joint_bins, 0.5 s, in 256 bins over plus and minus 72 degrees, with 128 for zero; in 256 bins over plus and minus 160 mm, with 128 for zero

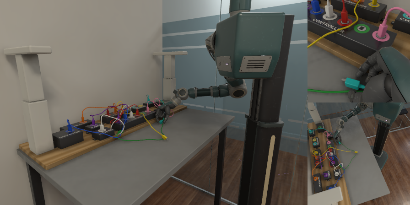R joints -40 24 30 112 63 -42 9, 322 -358 16, 24 48 -84, 89 -46 0, 15, tips 15 26 125, 15 68 125, 6 43 74, -9 40 66, -21 39 60. Torso joints 752. Base. Camera 410 755 402, -4 -97 -23, -100 4 -1

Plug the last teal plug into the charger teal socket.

128 128 128 129 125 127 130 30 128 131 128 128 127 128 128 128 128 128 128 128 128 128 128 128 128 128 128
